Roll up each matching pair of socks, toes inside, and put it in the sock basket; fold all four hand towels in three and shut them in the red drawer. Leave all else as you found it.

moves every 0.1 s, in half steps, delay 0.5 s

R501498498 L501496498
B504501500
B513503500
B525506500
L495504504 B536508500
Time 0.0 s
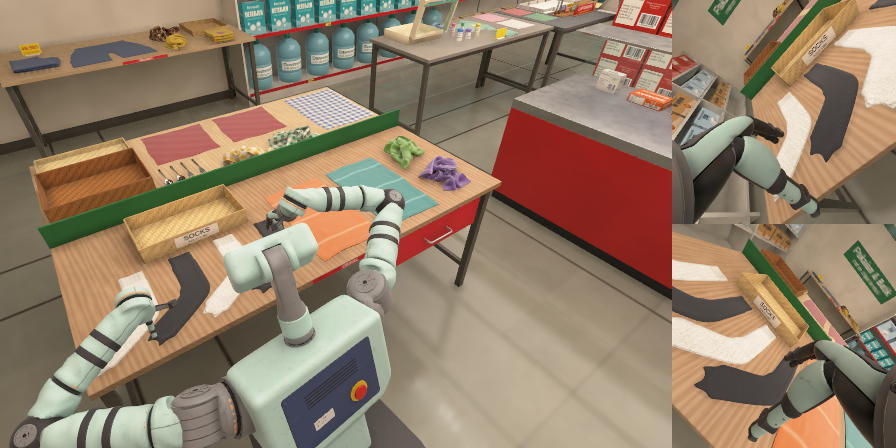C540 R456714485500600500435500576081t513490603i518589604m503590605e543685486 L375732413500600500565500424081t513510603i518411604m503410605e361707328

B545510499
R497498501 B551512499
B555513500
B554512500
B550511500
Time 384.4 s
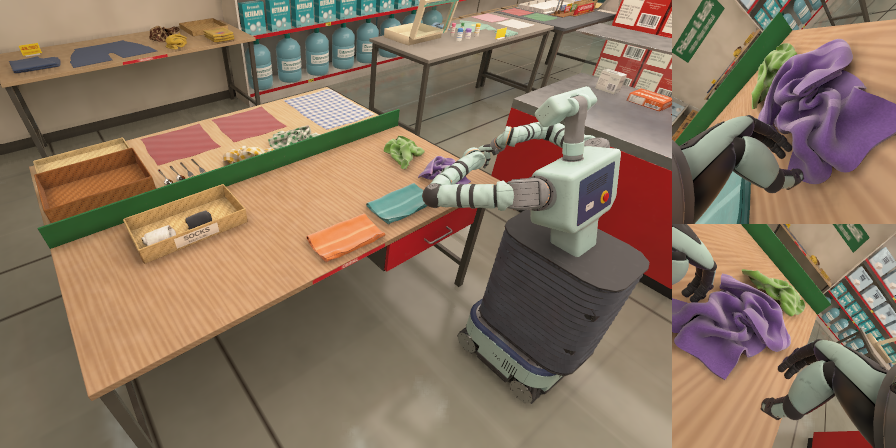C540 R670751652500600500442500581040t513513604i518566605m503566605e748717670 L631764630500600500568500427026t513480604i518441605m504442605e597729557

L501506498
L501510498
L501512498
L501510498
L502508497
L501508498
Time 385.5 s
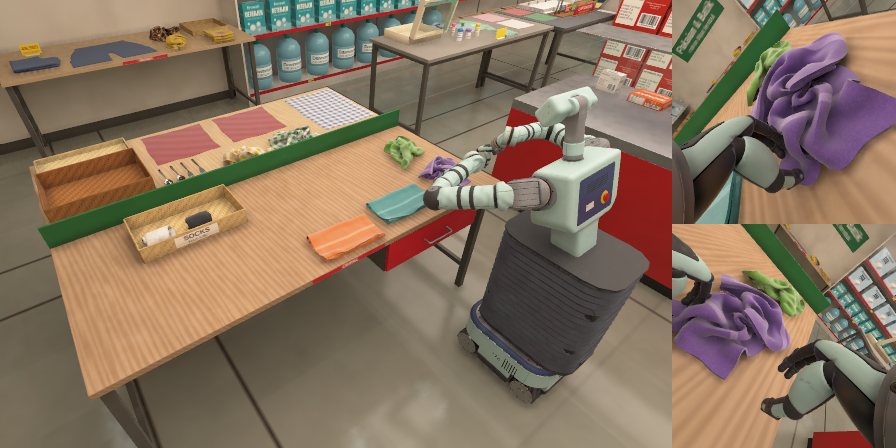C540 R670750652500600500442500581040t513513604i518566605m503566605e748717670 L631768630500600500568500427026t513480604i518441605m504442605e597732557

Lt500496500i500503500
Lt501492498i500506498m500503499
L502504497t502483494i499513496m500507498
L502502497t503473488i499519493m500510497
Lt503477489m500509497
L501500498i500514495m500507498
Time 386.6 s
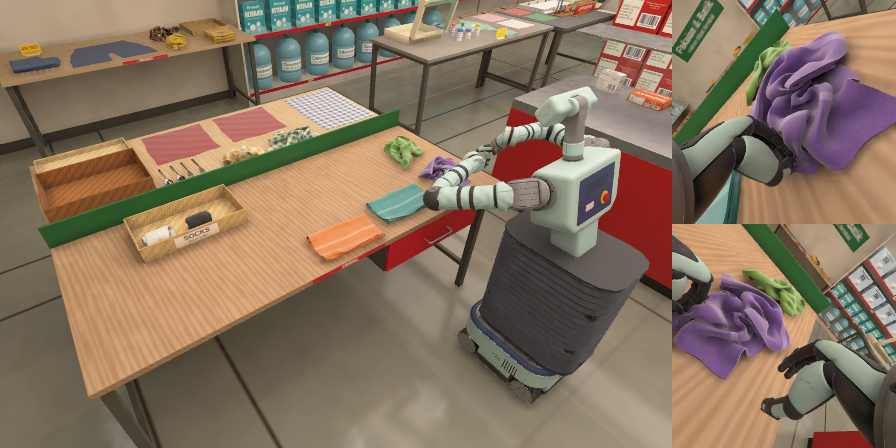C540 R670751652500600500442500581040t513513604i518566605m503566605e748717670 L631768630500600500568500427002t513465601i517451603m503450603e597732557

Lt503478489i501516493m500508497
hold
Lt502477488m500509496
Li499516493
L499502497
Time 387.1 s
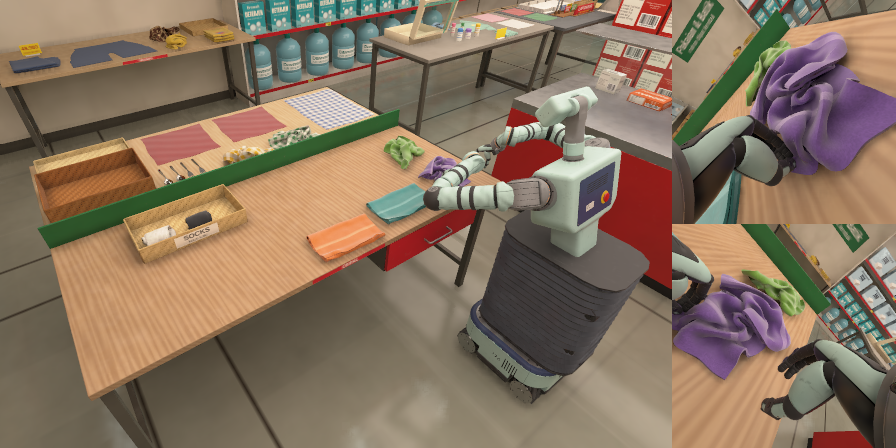C540 R670751652500600500442500581040t513513604i518566605m503566605e748717670 L631768630500600500568500427000t513465601i516452603m504451604e597732557

hold
Li502516493
Lt504476488i502516493
Lm500509496
Lt504476487
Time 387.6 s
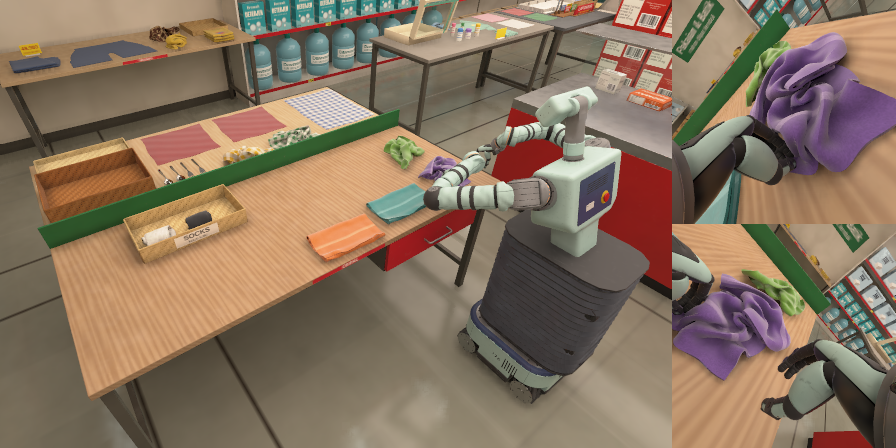C540 R670751652500600500442500581040t513513604i518566605m503566605e748717670 L631768630500600501568500427000t513465602i516453603m503451604e598732557

Lt503475487i501517492m500510496
hold
hold
Lm501510495
Li501518492
L501500496t504474486
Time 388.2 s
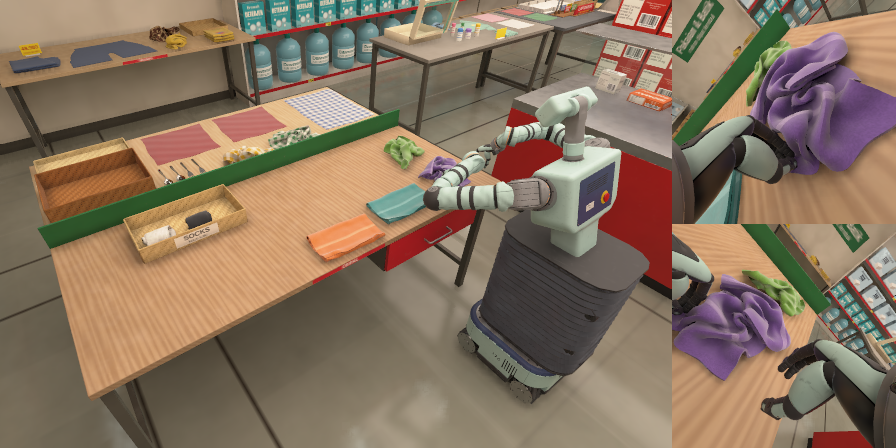C540 R670751652500600500441500581040t513513604i518566605m503566605e748717670 L631768630500600500568500427000t514465603i517454604m503452604e597732557

L499494494
L496486492i499518491m502510495
L493478488
L491474484t502475486m502511495
L486478481500496500500
L481482478500494500500t503480488
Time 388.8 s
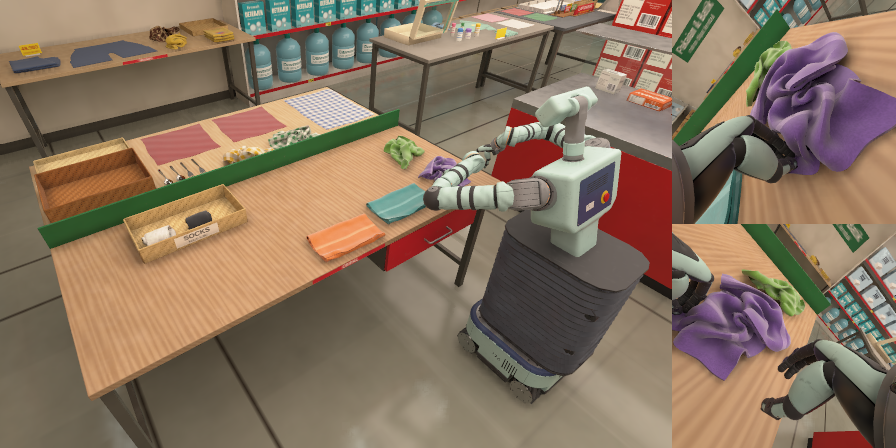C540 R670751652500600500442500581040t513513604i518566605m503566605e748717670 L631768630500600500568500427000t514465603i517454604m502453605e597731557

L478486475499494502500
L477488473499492502500
L477490473
L481494475500496500500
L485496480500496500500
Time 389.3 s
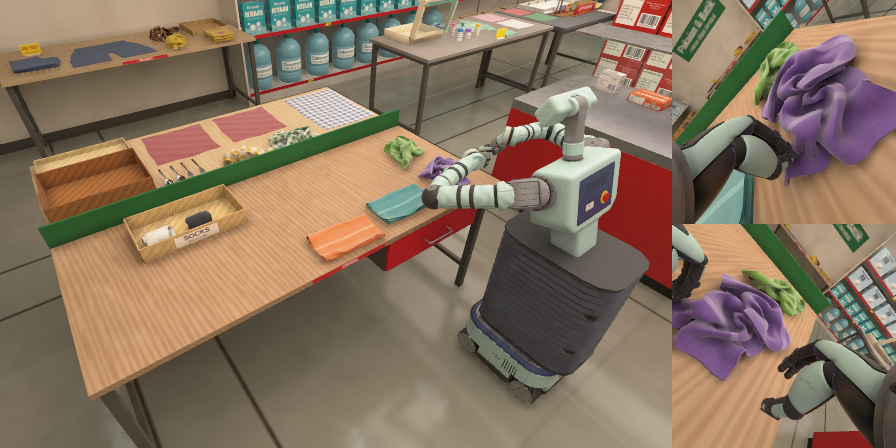C540 R670751652500600500441500581040t513513604i518566605m503566605e748717670 L628763627500600500569500427000t514459601i519458603m505454604e595728554

L490496486
hold
L501496498500498500500
hold
L501498498
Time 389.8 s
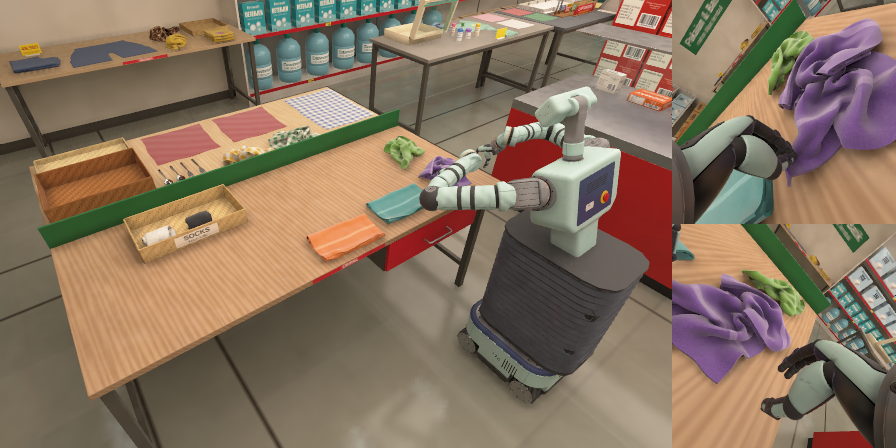C540 R670751652500600500441500581040t513513604i518566605m503566605e748717670 L622761620500600500573500431000t514459601i519457604m505454604e591725546

R498498496t500502500i500499500m500499500 L501498498
R493498493t500508499i500495499m500497499
R485500487t500502500i500499500m500499500
R477504484t500509499i500494499m500497499
R472508481t500498500i500500501m500499500
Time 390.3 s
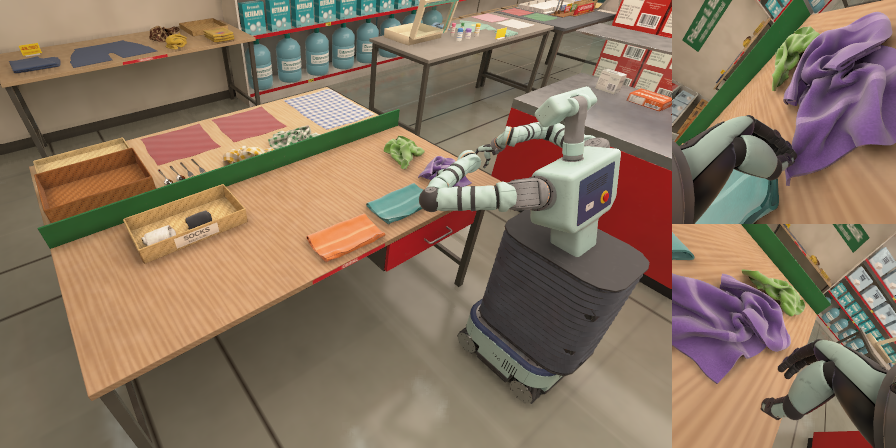C540 R670751652500600500442500581040t513513604i518566605m503566605e748717670 L621761618500600500574500432000t514459601i519457604m505454604e591724545

R470512480
R470514477t500496501
R471516478
R472518481i500500499
R476520482
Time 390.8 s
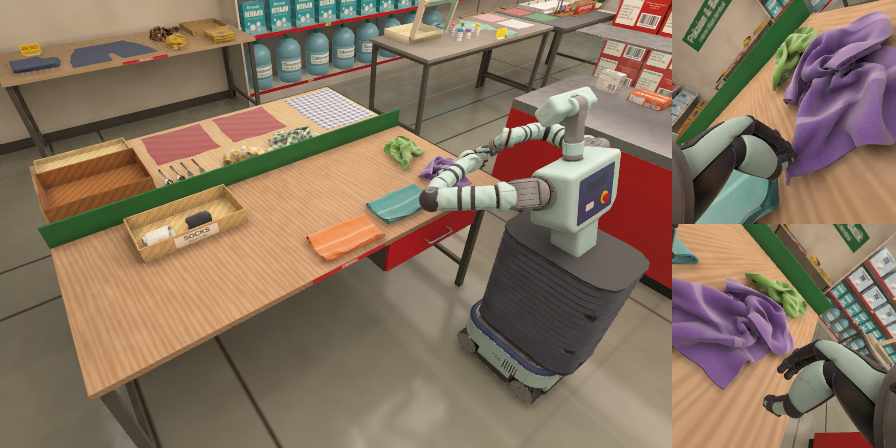C540 R666751650500600500441500581033t513518604i518563605m503564605e744717669 L621761618500600500574500432000t514459601i519457604m505454604e591724544

R483520486
R488516489
R493508493
hold
R501498498
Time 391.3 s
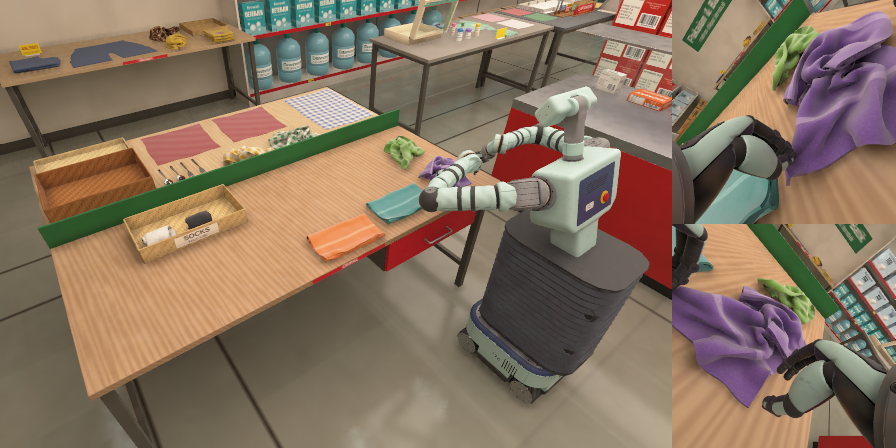C540 R658756644500600500442500581034t513516605i518563606m503563605e734720666 L621761618500600500574500432000t514459601i519457604m505454604e591724545

hold
hold
R502504501
R501514503
R501516503
